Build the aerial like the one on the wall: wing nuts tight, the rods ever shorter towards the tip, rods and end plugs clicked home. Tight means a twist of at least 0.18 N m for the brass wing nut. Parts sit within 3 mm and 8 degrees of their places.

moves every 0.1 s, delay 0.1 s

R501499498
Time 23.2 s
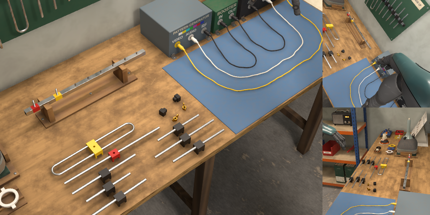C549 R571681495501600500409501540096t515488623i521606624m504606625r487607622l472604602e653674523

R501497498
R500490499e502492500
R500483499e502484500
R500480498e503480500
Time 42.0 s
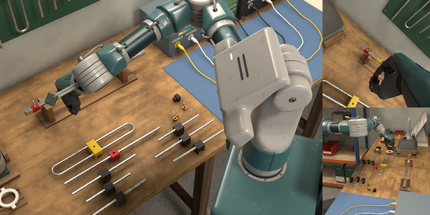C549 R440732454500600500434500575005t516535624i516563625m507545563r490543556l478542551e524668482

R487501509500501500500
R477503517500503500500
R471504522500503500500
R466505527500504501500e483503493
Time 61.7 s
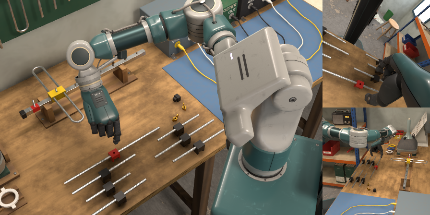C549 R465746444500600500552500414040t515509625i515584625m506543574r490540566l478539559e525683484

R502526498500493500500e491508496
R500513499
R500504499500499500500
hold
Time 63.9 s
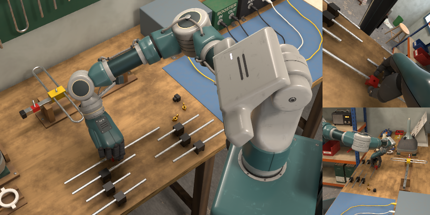C549 R466767443500600500561500421015t515526624i516569625m506543574r490540566l478539559e520691481

Rt500504500i500496500
Rt500504500i500495500
Rt500502500i500495500
Rt500504499i500495499m500500499
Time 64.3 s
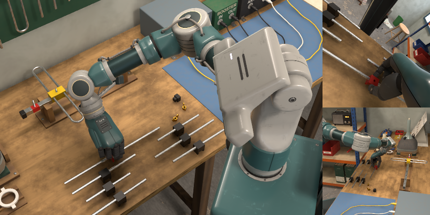C549 R466767443500600500561500421009t515530625i515564626m506543574r490540566l478539559e520691481

Rt500510497i501491497m500500497r500500498l501500498
Rt501515495i502487495r500500497
Rm500500497l501500497
R501494499t501515495i502485495m500500497r500500497
R501485499t501515496m500500497r500500497l501500498
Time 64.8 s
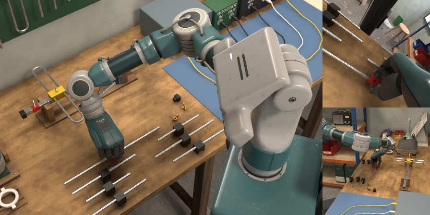C549 R466767443500600500561500421007t515531624i515563625m506543571r490540563l479539557e520691481

R501472499500501500500m500500497l500500498e503486503
R500459498500503500500m500500497r500500497l500500498
R499452499500508500500
R497452501500513500500m500500497r500501497l500501498
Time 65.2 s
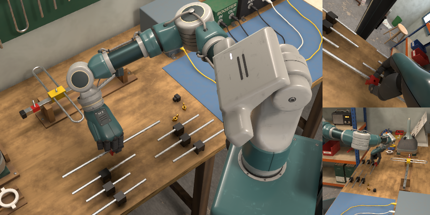C549 R466757443500600500559500419007t515531624i515563625m506544568r490540560l479539555e522686482

R493458504500517500500
R488465506500519500500m500500497l500501498
R484473507499520500500m500501498r499501498
R480480510499520500500
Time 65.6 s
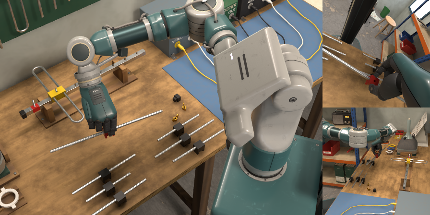C549 R463740445500600500541500409007t515531624i515563625m506544565r490541558l479540552e526681484

R476488512500519500500
R472494514500519500500m500501499r500502499l500501499
R470498514500519500500
R470499515500519500500
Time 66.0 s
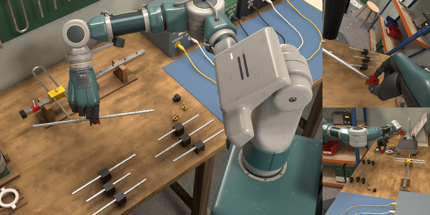C549 R453735450500600500514500401008t515531624i515563625m506545563r490542556l478541551e525680484

R470499515501519500500
R470499516501519500500
R470499515500519501500
R470499515500520501500
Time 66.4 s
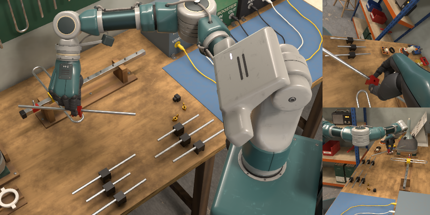C549 R441735457501600500487500401008t515531624i515563625m506545562r490543556l478542551e520681482

R470499515501520501500
R469499515501519500500
R469499515500519501500
R470499515500519501500
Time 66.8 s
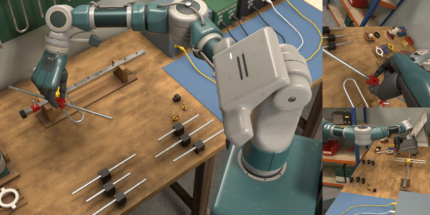C549 R428735464501600500461500408008t515531624i515563625m506545562r490543556l478542551e514682479

R471499516501519501500
R470499515501519500500
R471500514500519500500
R474503513500518500500e480491487
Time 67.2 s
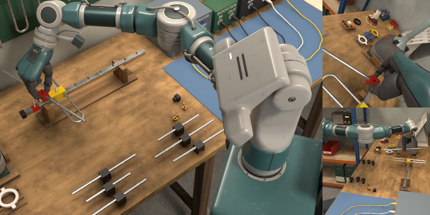C549 R415735471500600500438500422008t515531624i515563625m506545562r490543556l478542551e507682475

R481507510500515501500e485493490
R489511505501510501500
R497513501501506501500
R500507499
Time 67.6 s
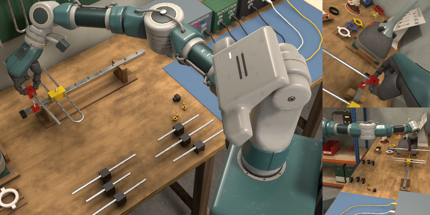C549 R407738475500600499423500436008t515531624i515563625m506545562r490543556l478542551e502681472

hold
hold
hold
R501506498500499499500
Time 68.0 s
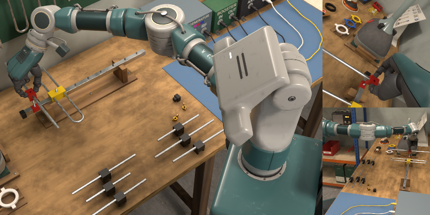C549 R407740475500600500421500438008t515531624i515563625m506545562r490543556l478542551e502681472

R501512498500499498500
R501514498
R501510498501500499500
R501508499
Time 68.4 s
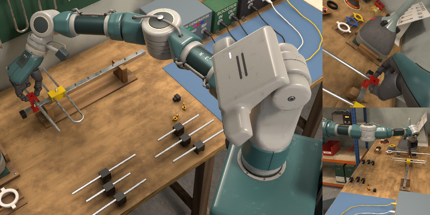C549 R407744475502600500422501438008t515531624i515563625m506545562r490543556l478542551e500683471

R501509499
R501511499
R501512498
R501511498
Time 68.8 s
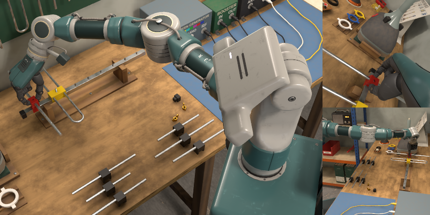C549 R407748475502600500422502438008t515531624i515563625m506545562r490543556l478542551e500686470

R501510498
R501506499
hold
hold
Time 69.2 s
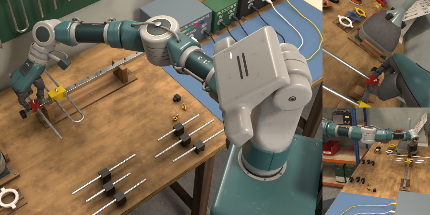C549 R407751475502600500422502438008t515531624i515563625m506545562r490543556l478542551e499688469

Rt501511497i502489497
R501500499t500504499i500496499
R501499499t500499500i500501500
Rt500499500i500501500
R501497499t500498500i500502500
R502495499t500498500i500502500
R502490498t500493500i500506500m500500502r500499501l500499501
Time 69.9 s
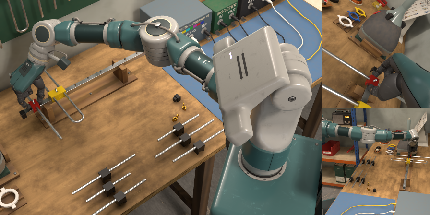C549 R406751475502600500422502438011t516529625i515565625m506545562r490543556l478542551e499688469

R502486498i500506500r500499502
R501482498i500504500m500498507r500498506l501498505e499491500
R501479498500500501500m500498508r500499504l501499504e500487501
R501471499m500499508r500498507l501498504
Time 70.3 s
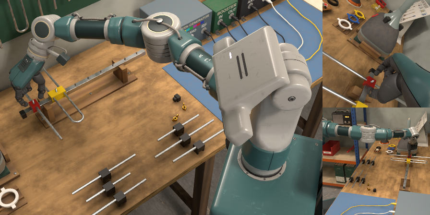C549 R407747475502600501422502438020t515523625i515571625m506545565r490542558l478540552e500685470

R501466499m500500502r500499505l501498503
R502471498500500501500m500500502l501499503
R501479498m500500502r500500502
R501489499
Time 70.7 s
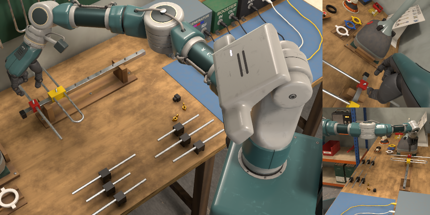C549 R407735475501600500422501438020t515522625i515571625m506543572r490540565l479538558e502679472

Rr500500501l500501501
R501498498
hold
Rl500500501
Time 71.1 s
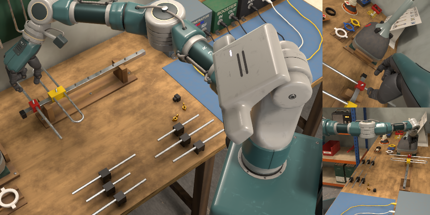C549 R406733475500600500422500438020t515522625i515571625m506543574r490540566l479539559e502678472

hold
hold
R502500499
hold
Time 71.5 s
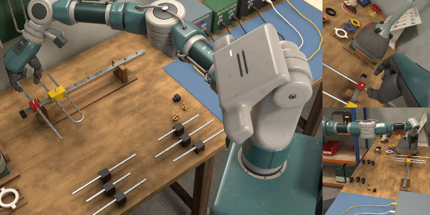C549 R406732475500600500422500438020t515522625i515571625m506543574r490540566l479539560e502678472

hold
hold
B499499500
B494497500
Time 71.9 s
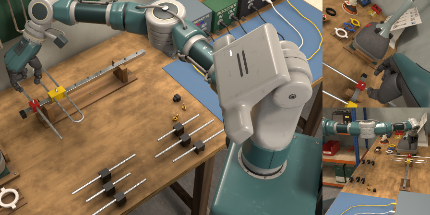C549 R407733475500600500422500438020t515522625i515571625m506543574r490540566l479539560e502678472

B483492501
B470486502
B458480502
B449476502
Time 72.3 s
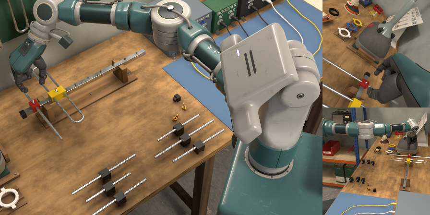C549 R412733475501600500422501437020t515522625i515571625m506543574r490540566l479539560e509678473

B442474503
B439472504
B439472504
B442473503
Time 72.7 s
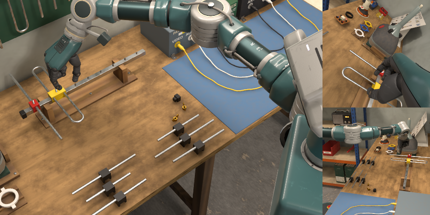C549 R437732477500600500422500437020t515522625i515571625m506543574r490540566l479539560e532678475

B448476503
B456479502
B466484502
B477489501
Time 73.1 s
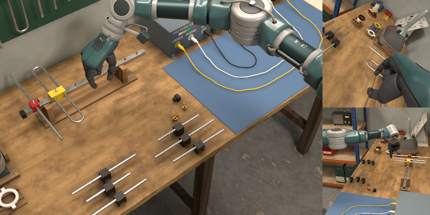C549 R460732479500600500423500436020t515522625i515571625m506543574r490540566l479539560e555678477

B489495501
hold
hold
hold
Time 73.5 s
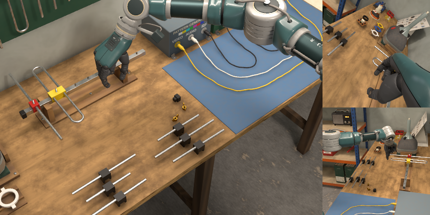C549 R466733479500600500423500436020t516522625i515571625m506543574r490540566l479539560e561678477

hold
hold
hold
hold
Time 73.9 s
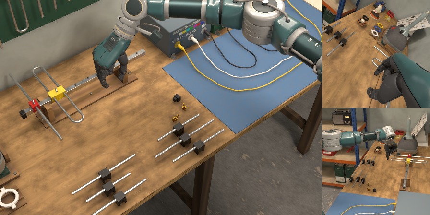C549 R466733479500600500423500436020t516522625i515571625m506543574r490540566l479539560e561678478

hold
R511500501500503500500t500503500i500498500
R523502505500506500500t500506500i500495500
R538503510500510500500
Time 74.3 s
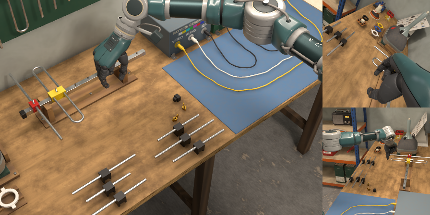C549 R467733479501600500422501437020t516523625i515571625m506543574r490540566l479539560e563678479

R548505512500513500500t500505500i500495500
R555506512500515500500t500501500i500499500e562495527
R557507512500516501500t500505499i501494499m500500499r500500499l500500499e563496522
R557508512500516500500t500502500i500498500m500500501r499500500l501500500e562499516
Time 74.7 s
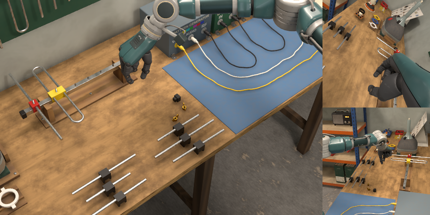C549 R485735484500600501413501451011t516529625i515566625m506543574r490540566l479539560e585676490

R556511513499515500500t500504499i500496499m499500500r500500499e561502510
R552519512499514500500t500508498i500493498m500500498r500500498l500501498
R545530510500512500500t499499500i499500500m500501500r501500500l500501500
R532540507500509499500m500500501r500500501l500500501
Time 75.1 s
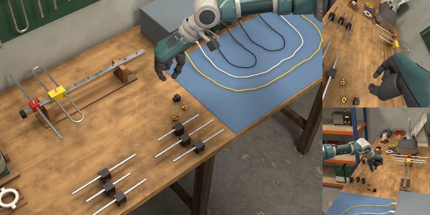C549 R507740489499600500404499471004t516533624i516561624m506543573r490540565l479539559e610676495

R519545504500505499500l500500501
R509538501
R504526500500501500500
R501512499
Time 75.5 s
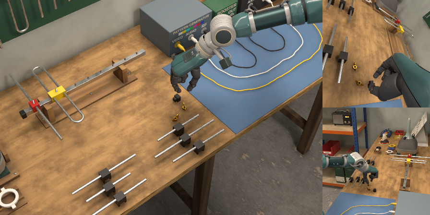C549 R517756491500600500402500480008t515531624i515563625m506543574r490540566l479539559e617680495

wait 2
R500499498
hold
R500503498
R501509496
